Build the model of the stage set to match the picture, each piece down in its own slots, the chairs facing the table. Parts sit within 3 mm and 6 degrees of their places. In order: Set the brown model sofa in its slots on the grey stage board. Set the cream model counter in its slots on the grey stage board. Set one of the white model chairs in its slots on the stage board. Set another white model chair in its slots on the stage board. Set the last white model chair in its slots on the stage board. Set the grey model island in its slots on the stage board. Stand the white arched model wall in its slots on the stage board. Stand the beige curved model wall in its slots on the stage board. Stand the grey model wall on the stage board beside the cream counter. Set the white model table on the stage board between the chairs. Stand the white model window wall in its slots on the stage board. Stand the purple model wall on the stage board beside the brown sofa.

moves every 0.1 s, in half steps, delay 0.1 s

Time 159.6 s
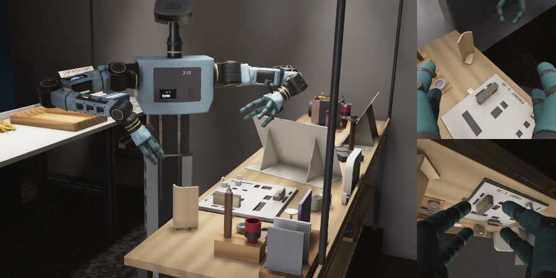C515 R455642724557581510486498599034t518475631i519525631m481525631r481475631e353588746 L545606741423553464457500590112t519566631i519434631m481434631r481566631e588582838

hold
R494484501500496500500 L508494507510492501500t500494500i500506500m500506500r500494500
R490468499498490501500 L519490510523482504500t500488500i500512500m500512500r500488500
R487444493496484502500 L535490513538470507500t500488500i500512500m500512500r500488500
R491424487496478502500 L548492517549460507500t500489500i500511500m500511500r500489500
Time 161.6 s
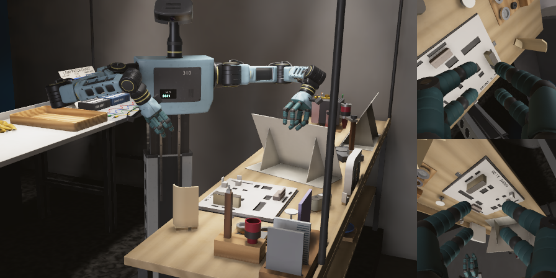C515 R463614715549583526454499589034t518475631i519525631m481525631r481475631e367586730 L585616751458581459436442450019t519517631i519482631m481482631r481518631e585578846

L557538512533418514500
L556540510530418513500
L556542510528418514500
L553544510526416513500
L553544510524416514500
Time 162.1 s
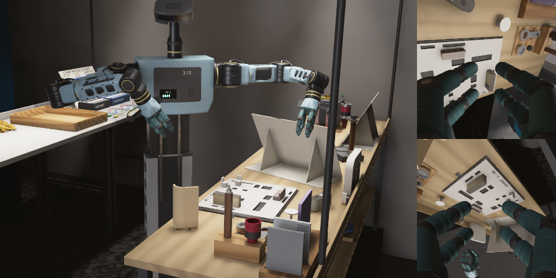C515 R463614715549583526454499589034t518475631i519525631m481525631r481475631e367586730 L596624753473587458479452415019t519518631i519482631m481482631r481518631e584577847

L553546510519414514500e499494503
L552546508517414514500e501496502
L550548509514414513500e501498502
L549548507512412514500e502496499
L549550505508412514500e503496496
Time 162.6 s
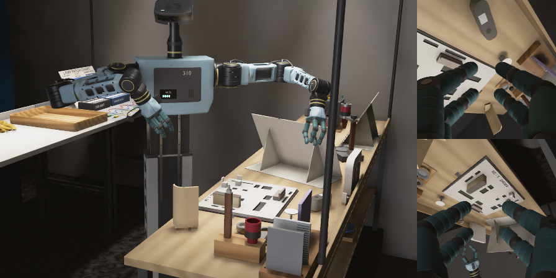C515 R463614715549583526454499589034t518475631i519525631m481525631r481475631e367586730 L607633754488590458533464413019t519518631i519482631m481483631r481517631e584576847

L546552505505412513500
L546552505501412513500
L545552503499412514500
L545552503496412514500
L544554501494412515500
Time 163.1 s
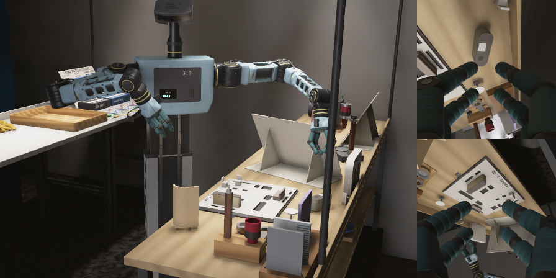C515 R463614715549583526454499589034t518475631i519525631m481525631r481475631e367586730 L617643754503590458579472446019t519518631i519483631m481483631r481517631e585575846

L544556501492414514500
L543556499487414514500e513506477
L542556497484414513500e514510476
L540556494481414515500
L540556494478414514500
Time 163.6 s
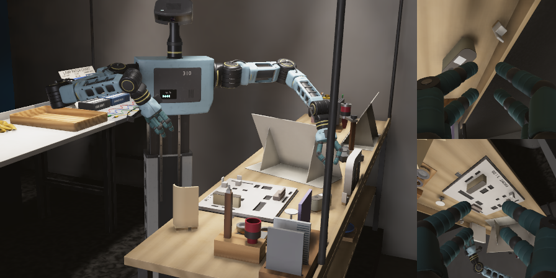C515 R463614715549583526454499589034t518475631i519525631m481525631r481475631e367586730 L626654754519589458598479499019t519518631i519483631m481483631r481517631e587575842

L536558491476416515500
L534558488475418513500
L531556485473422513500
L526548486476432511500
L518538488478446510500
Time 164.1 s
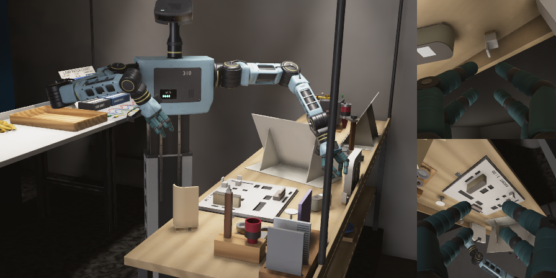C515 R463614715549583526454500589034t518475631i519525631m481525631r481475631e367586730 L634666752533585459585493553019t519518631i519483631m481483631r481517631e590577835

L511524492485464506500
hold
hold
hold
hold
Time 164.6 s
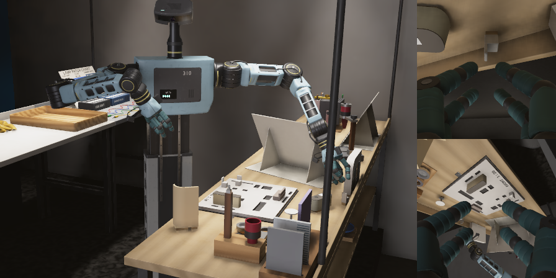C515 R463614715549583526454499589034t518475631i519525631m481525631r481475631e367586730 L636670750538583459573500569019t519518631i519483631m481483631r481517631e591579830

hold
hold
hold
R496500502
hold
R495500503
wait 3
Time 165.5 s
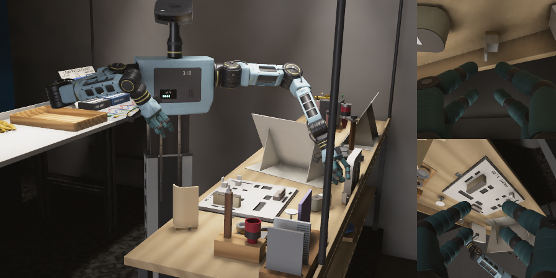C515 R462614715549583526454499589034t518475631i519525631m481525631r481475631e367586730 L636670750538583459572500569019t519518631i519483631m481483631r481517631e591579830

L504514491
L513530482
L521548472
L525556470501498497500
L524552473
L518542479
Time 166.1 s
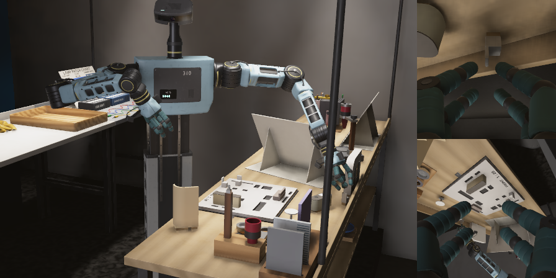C515 R462614715549583526454500589034t518475631i519525631m481525631r481475631e367586730 L639676747538583459572500569019t519518631i519483631m481483631r481517631e593581823

L511526487e501510461
L504512495500500500500e502502474
hold
hold
hold
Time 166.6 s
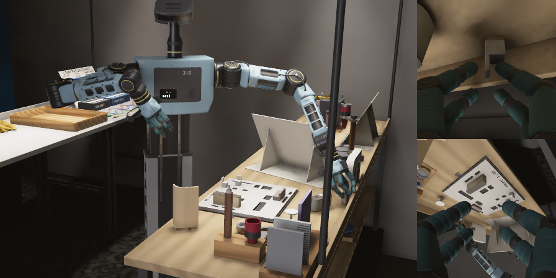C515 R462614715549583526454500589034t518475631i519525631m481525631r481475631e367586730 L642682744539583460572500569019t519518631i519483631m481483631r481517631e593583815

hold
hold
Lt500495500i500505500m500505500r500495500
hold
Lt500495500i500505500m500505500r500495500
Lt500495500i500505500m500505500r500495500
